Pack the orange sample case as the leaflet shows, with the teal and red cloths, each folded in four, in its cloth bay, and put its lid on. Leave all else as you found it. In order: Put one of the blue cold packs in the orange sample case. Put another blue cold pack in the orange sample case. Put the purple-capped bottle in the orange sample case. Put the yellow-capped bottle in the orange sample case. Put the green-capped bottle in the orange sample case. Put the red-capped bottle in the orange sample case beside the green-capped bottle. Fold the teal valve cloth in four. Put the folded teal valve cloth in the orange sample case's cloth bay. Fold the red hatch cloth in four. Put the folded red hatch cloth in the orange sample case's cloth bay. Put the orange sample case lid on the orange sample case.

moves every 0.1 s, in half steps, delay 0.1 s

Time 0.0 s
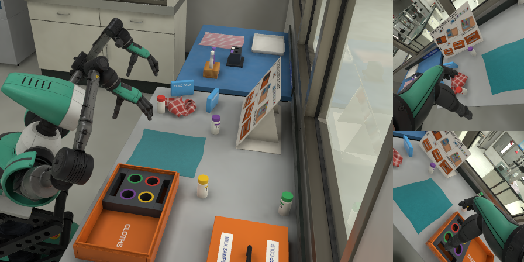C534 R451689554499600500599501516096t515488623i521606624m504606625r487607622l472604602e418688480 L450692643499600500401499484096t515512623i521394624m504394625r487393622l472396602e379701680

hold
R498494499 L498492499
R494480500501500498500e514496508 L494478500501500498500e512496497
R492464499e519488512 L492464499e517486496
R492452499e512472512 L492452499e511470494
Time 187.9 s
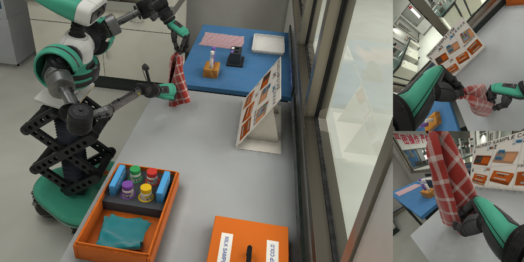C534 R475731680499562579599489510000t515536625i521549625m504551626r487547621l472552609e399707573 L488681681500600501406500533000t514461626i521449626m504449626r487453621l473451609e443659768

Rt500507500
Rt500506499i499499500m500497499
Rt501513496i499494498m501495497
Rt502520492i499489496m501493496
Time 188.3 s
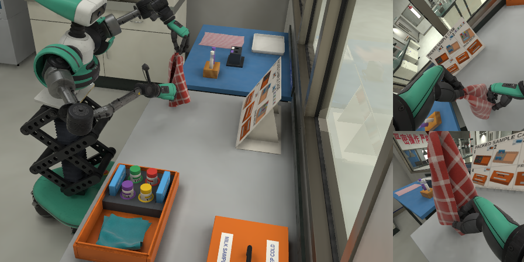C534 R475731680499562579599489510000t515537626i521551626m503549627r487547621l472549609e399707573 L488681681500600501406500533000t514461626i521449626m504449626r487453621l473451609e443659768

Rt502521491i499488495m501493496
Rt501520492
Rt501520492
hold
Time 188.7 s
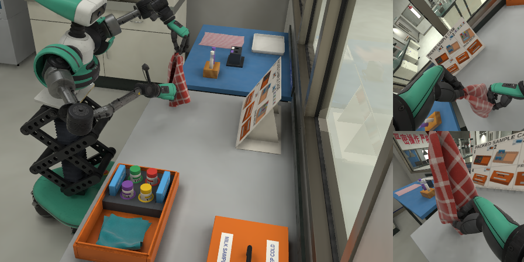C534 R475731680499562579599489510000t516539625i522551626m504548626r487547621l472549609e399707573 L488681681500600501406500533000t514461626i521449626m504449626r487453621l473451609e443659768

hold
hold
hold
hold
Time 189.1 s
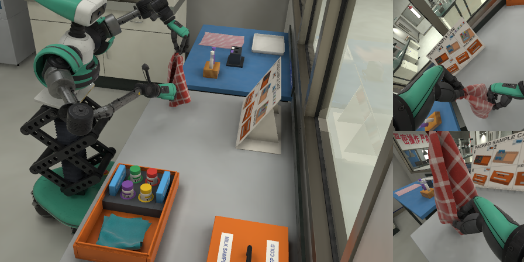C534 R475731680499562579599489510000t516539625i522551626m504548626r487547621l472549609e399707573 L488681681500600501406500533000t514461626i521449626m504449626r487453621l473451609e443659768

hold
hold
R498498499
R493496495496500498500 L495500502
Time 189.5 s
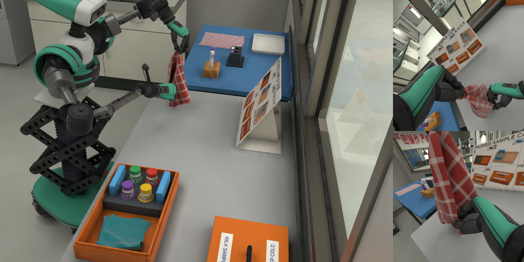C534 R475731680499562579599489510000t516539625i522551626m504548626r487547621l472549609e399707573 L488681681500600501406500533000t514461626i521449626m504449626r487453621l473451609e443659768

R484490491492500499500 L491500505
R470482483487500499500 L485502509500502500500
R459474474483500499500 L479504513500504500500
R445466466477498499500 L473506517500506500500e487498525
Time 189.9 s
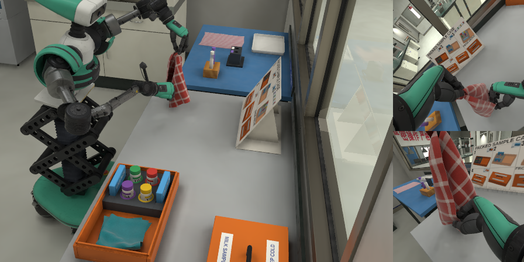C534 R471729677500567574599488511000t516539625i522551626m504548626r487547621l472549609e395703570 L486682683500600501406500534000t514461626i521449626m504449626r487453621l473451609e442660771

R438462463470498498500 L471506518500506500500e486500527
R437460460468498499500 L468504519500506500500
R444458459468496499500 L467506521500506500500
R454454459468496499500 L467506521500508500500
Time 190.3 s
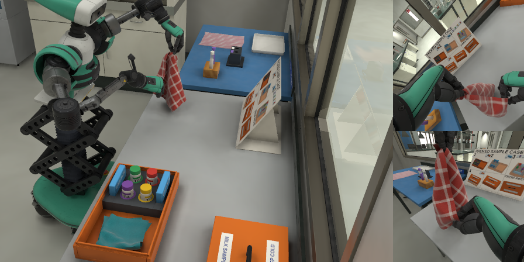C534 R458722668500581558599490514000t516539625i522551626m504548626r487547621l472549609e387694565 L479683687500600500407500538000t514461626i521449626m504449626r487453621l473451609e439661777

R463452458466496499500 L465506522499508502500
R474448459463496500500 L463504521501508503500
R482442460463496500500e510460502 L463504521502508501500
R489438465463498500500e523458508 L465504522500506500500
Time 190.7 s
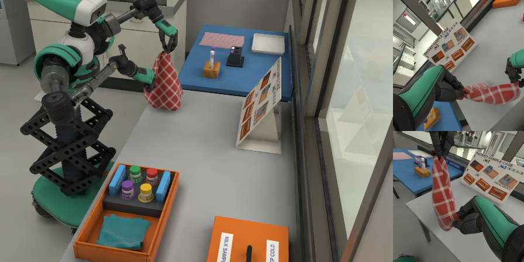C534 R451712658500593536598493518000t516539625i522551626m504548626r487547621l472549609e386687564 L472684691500600501410500543000t514461626i521449626m504449626r487453621l473451609e436663783

R491434470463498500500 L462504523500506500500
R496426479463496500500 L462504523499508502500
R497422486464496498500 L463506521501508503500
R499428493468498499500 L468504519502508501500
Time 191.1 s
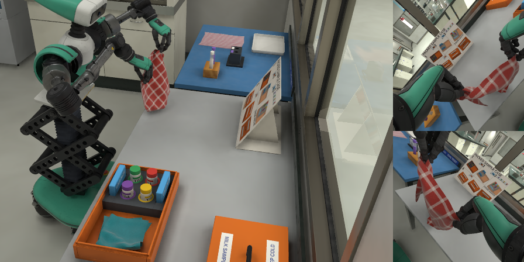C534 R450700652501599514598496521000t516539625i522551626m504548626r487547621l472549609e391680566 L465685696500600500412500547000t514461626i521449626m504449626r487453621l473451609e433665788

R500438496472498499500 L473504517500506500500
R501454498478498500500 L480502511
R500470500487498499500 L489500506500502500500
R500486500 L495500502e493496506
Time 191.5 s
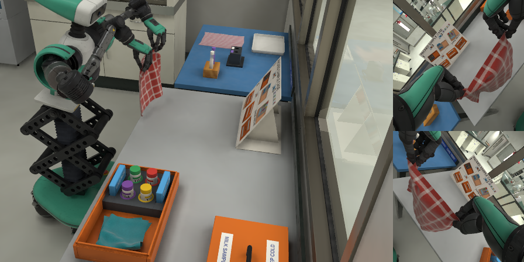C534 R450687650502600494597499522000t516539625i522551626m504548625r487547621l472549609e400672572 L459686699500600500414500551000t514461626i521449626m504449626r487453621l473451609e430666792

R500496500498500499500
hold
hold
hold
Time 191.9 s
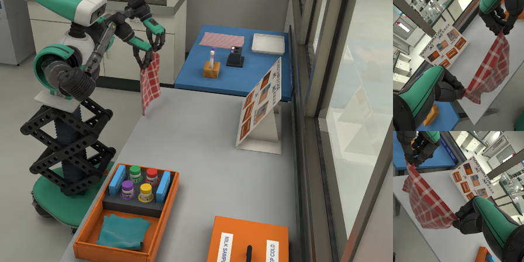C534 R450685650502600491597500523000t516540625i522551626m504548625r487547621l472549609e401671573 L458686699500600501414500551000t514461626i521449626m504449626r487453621l473451609e429666793

hold
hold
hold
hold
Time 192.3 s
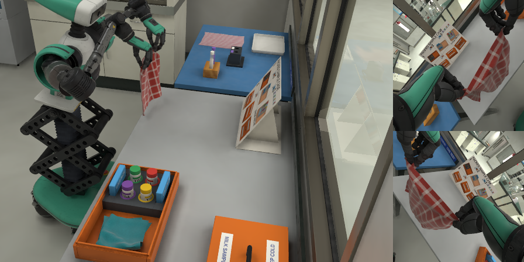C534 R450685650502600491597500523000t516540625i522551626m504548625r487547621l472549609e401671573 L458686699500600501414500551000t514461626i521449626m504449626r487453621l473451609e429666793

hold
hold
hold
hold
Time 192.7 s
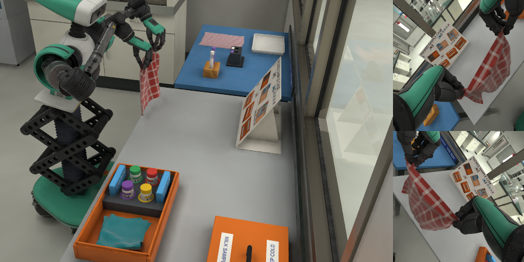C534 R450685650502600491597500523000t516540625i522551626m504548625r487547621l472549609e401671573 L458686699500600501414500551000t514461626i521449626m504449626r487453621l473451609e429666793

hold
hold
hold
hold
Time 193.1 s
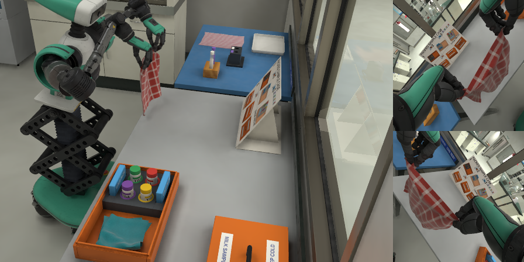C534 R450685650502600491597500523000t516540625i522551626m504548625r487547621l472549609e401671573 L458686699500600501414500551000t514461626i521449626m504449626r487453621l473451609e429666793

hold
hold
hold
hold
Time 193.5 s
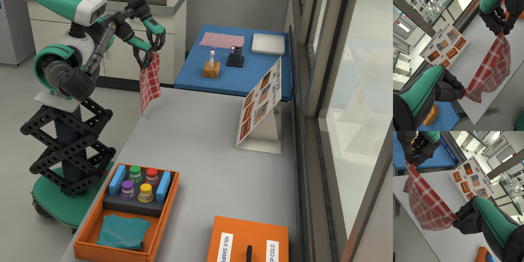C534 R450685650502600491597500523000t516540625i522551626m504548625r487547621l472549609e401671573 L458686699500600501414500551000t514461626i521449626m504449626r487453621l473451609e429666793

hold
hold
hold
hold
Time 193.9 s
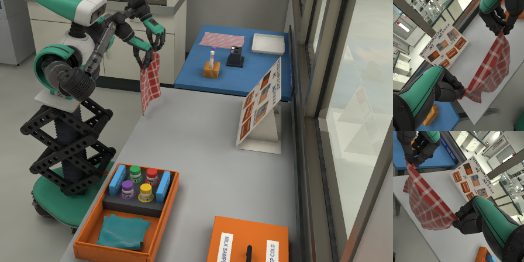C534 R450685650502600491597500523000t516540625i522551626m504548625r487547621l472549609e401671573 L458686699500600501414500551000t514461626i521449626m504449626r487453621l473451609e429666793

hold
hold
hold
hold
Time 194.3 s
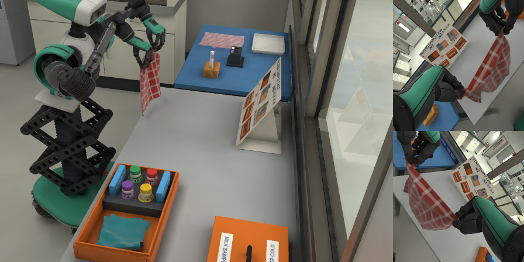C534 R450685650502600491597500523000t516540625i522551626m504548625r487547621l472549609e401671573 L458686699500600501414500551000t514461626i521449626m504449626r487453621l473451609e429666793

hold
hold
hold
hold
hold
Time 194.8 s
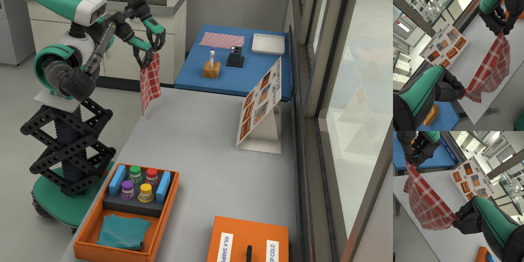C534 R450685650502600491597500523000t516540625i522551626m504548625r487547621l472549609e401671573 L458686699500600501414500551000t514461626i521449626m504449626r487453621l473451609e429666793

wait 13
R510500498 L509500499
R521500496502500501500 L520500498
R540502493e505498504 L539500495
R557502489502502501500 L556502491
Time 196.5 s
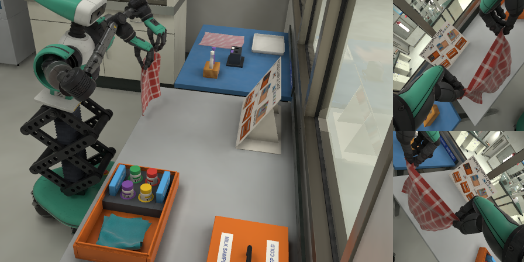C534 R452685649502600492597500523000t516540625i522551626m504548625r487547621l472549609e402671573 L460686699500600500414500551000t514461626i521449626m504449626r487453621l473451609e430666792

R573502487504502502500 L572504489500498500500
R583504488504502500500 L583504488
R589504485504502500500 L588504487500498500500e522498473
R589502485 L588504487
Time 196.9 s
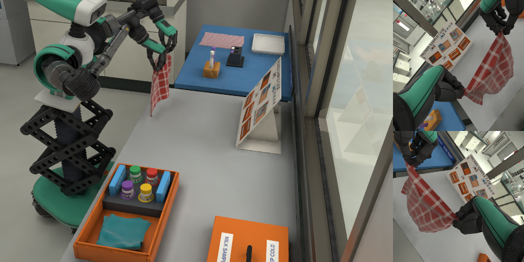C534 R469686647501600494598501521000t516540625i522551626m504548625r487547621l472549609e407673577 L477687697499600501414499551000t514461626i521449626m504449626r487453621l473451609e436667786

R587502485503502499500 L588502487
R586502487505502498500 L588502487499498497500
R589504485e528500527 L588504487
R586502487504502500500e527498529 L588502487499498497500
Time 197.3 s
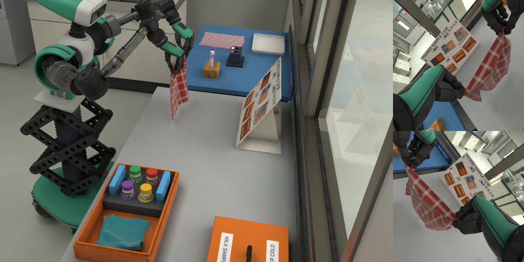C534 R486687644500600497598501520000t516540625i522551626m504548625r487547621l472549609e412674581 L494688694499600501413499550000t514461626i521449626m504449626r487453621l473451609e440667780

R577500487e528498531 L578502490
R566502489503500499500e523502527 L565502491501498498500
R546500494e514500519 L546500494
R528498496 L528500496
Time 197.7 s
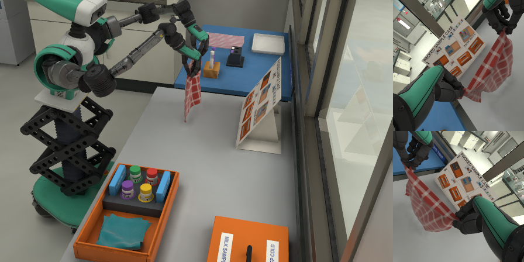C534 R503688641499600499598501520000t516540625i522551626m504548625r487547621l472549609e418673588 L510689691499600501413499549000t514461626i521449626m504449626r487453621l473451609e445667771

R512498498501502498500 L512498498
R503498499
hold
hold
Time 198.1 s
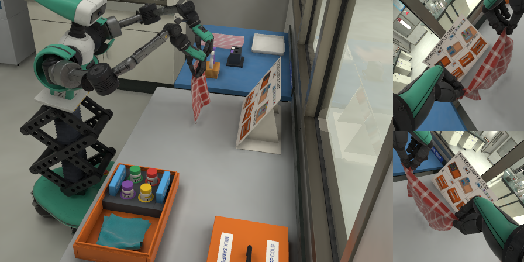C534 R506688641499600500598501519000t516540625i522551626m504548625r487547621l472549609e420673590 L514689691500600501413499549000t514461625i521449626m504449626r487453621l473451609e446667768

hold
hold
R491502501 L490504502
R481508503 L481508503
